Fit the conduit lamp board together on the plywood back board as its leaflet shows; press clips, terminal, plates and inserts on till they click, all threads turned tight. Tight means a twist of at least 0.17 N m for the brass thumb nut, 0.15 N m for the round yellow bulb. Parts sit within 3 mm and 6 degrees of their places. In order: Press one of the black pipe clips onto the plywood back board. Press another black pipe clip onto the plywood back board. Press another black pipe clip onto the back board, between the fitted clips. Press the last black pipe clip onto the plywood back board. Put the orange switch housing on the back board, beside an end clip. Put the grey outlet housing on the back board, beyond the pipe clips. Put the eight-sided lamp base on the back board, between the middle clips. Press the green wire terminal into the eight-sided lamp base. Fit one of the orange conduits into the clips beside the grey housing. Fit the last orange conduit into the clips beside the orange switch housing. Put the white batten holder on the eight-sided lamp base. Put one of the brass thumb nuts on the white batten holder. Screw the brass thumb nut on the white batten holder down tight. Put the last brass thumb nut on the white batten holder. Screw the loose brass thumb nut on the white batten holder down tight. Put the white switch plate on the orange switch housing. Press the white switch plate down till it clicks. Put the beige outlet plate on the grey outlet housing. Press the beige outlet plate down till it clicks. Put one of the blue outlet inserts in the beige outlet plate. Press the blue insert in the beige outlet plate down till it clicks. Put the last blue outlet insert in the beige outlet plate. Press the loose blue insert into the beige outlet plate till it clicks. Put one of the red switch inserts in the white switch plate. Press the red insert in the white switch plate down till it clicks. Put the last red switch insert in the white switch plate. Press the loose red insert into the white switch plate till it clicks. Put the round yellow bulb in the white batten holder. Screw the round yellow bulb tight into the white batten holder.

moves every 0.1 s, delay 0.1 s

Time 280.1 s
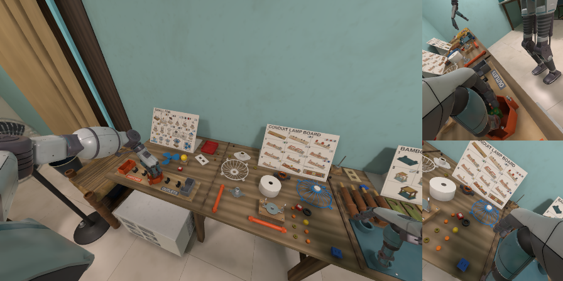C537 R639641300497600493534508594119t521486652i530630654m506630654e663549174 L412673397502600500409502541013t522459653i533426654m509427654e359565320

L502504500
L502504501500500500500
L502504501
L502503500
L501505500
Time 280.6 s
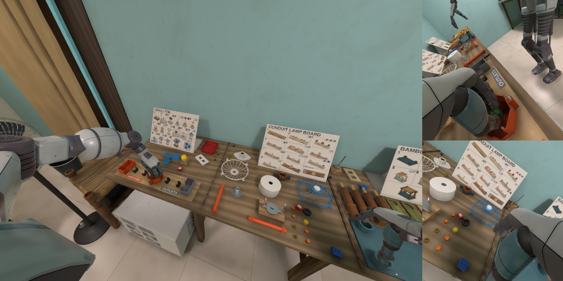C537 R639641300497600493534508594119t521486652i530630654m506630654e663549174 L413674398502600500409501541012t522459653i533426654m509427654e360566321

L500506500
hold
hold
hold
hold
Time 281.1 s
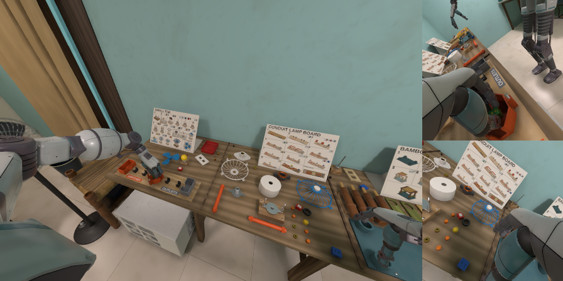C537 R639641300497600493534508594119t521486652i530630654m506630654e663550174 L412676398502600500409502541012t522460653i533426654m510428654e361567321

hold
hold
Lt500492498i500504499m499503499
Lt500499500i500501500m500499500
Lt500501500i500499500
hold
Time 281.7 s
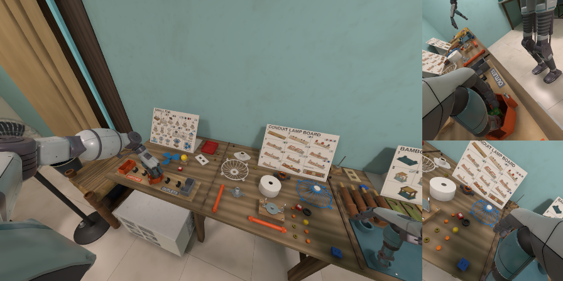C537 R639641300497600493534508594119t521486652i530630654m506630654e663549174 L412676398502600500409502541015t522462653i533425655m509427654e361567321

Lt500500499i500499500m500498500
Lt500500499i500498500m500497500
L501502500
Lm500496501
L501499500
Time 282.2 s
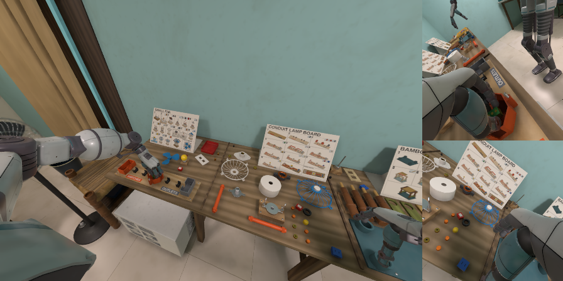C537 R639641300497600493534508594119t521486652i530630654m506630654e663549174 L412676398502600500409502541017t522463652i533423654m510427653e361567321

L501495501500500502500i500498500m500496502
L501491502m500496501
L500489502i499500500m500497501
L499492502t500499500i500501500
Lt499500501m500498500
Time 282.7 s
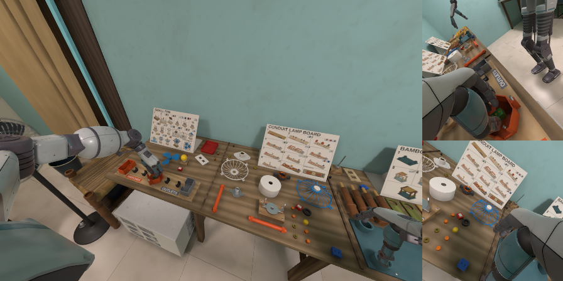C537 R639641300497600493534508594119t521486652i530630654m506630654e663549174 L412672398501600500409500541019t522462652i533422654m510423654e360565321

Li501500500
Li501499500
hold
Lt500497500i500503500m499503500
Lt500495500m499504500
Li500504500m500504500
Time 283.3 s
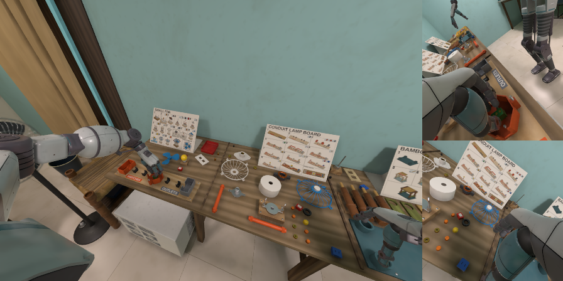C537 R639641300497600493534508594119t521486652i530630654m506630654e663549174 L412672399500600500409500541018t522461653i534423654m509423654e360565321

Lt500496500i500504500m500504500
Lt500496500i500504500m500504500
Lt500496500i500504500m500504500
Lt499496500i500504500m500504500
Lt499496500i500504500m500504500
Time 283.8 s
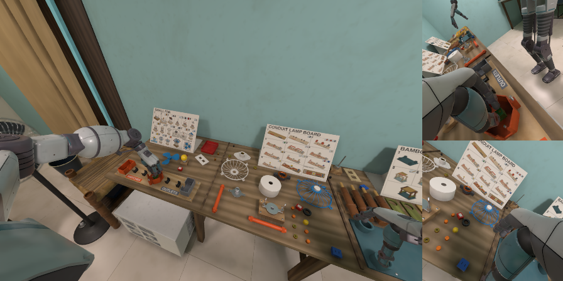C537 R639641300497600493534508594119t521486652i530630654m506630654e663549174 L412672399500600500409500541004t522454653i534430654m509429654e360565321

Lt500496500i500505500m500505500
Lt500495500i500505500m500505500
L500502500t500496499i499502500m500501500
L500507500t501486495i498507497m499506497
L500510500t503475490i497512495m499512494
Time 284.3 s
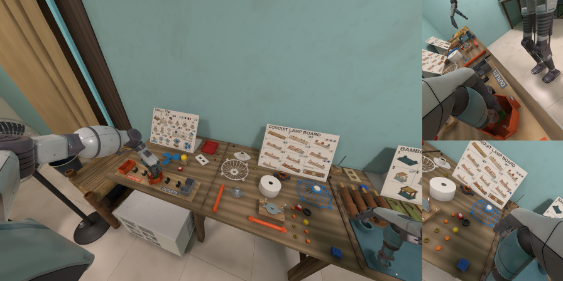C537 R639641300497600493534508594119t521486652i530630654m506630654e663549174 L412672399500600500409500541000t521449653i533435655m509434654e360565321

L500511500t504471487i497514494m499514493
L498513500500500501500i497514494
Lt504469484i496515493m497513492
L498513500t504471486i496513494m497512493
Lt504469485i496515494m499513493
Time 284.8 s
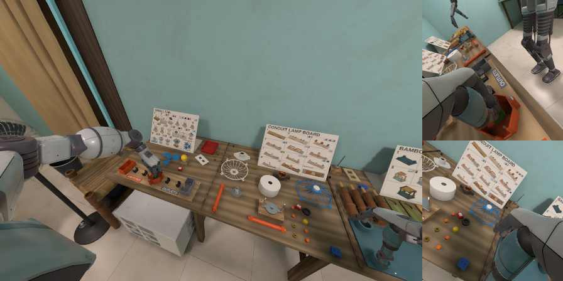C537 R639641301497600493534508594119t521486652i530630654m506630654e663550175 L412673399500600500409500541000t521446652i533437654m506439652e361567323

Li497515493
L498506501t504474488i498512495m498508495
L498495501t500493495i500498498m498497498e497493498
L500480500t499516501i501484501m500483502e493487495
L503465500t499522502i501484501m501482502e490484492
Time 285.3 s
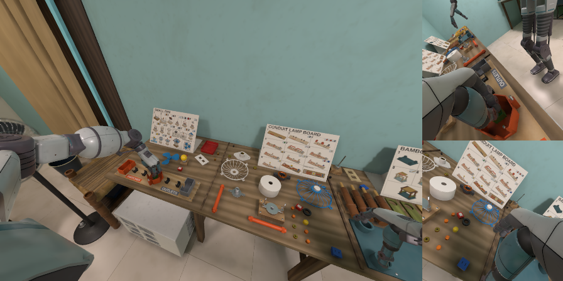C537 R639641300497600492534508594119t521486652i530630654m506630654e663550173 L412671398500600500409500541000t522445651i534434654m509436652e360565321

L514465494500499500500t499523503i501488501m500485502
L532474490i500491500m499490501
L546485488500499500500i499494500
L551496486
L551500486499499499500e507499508
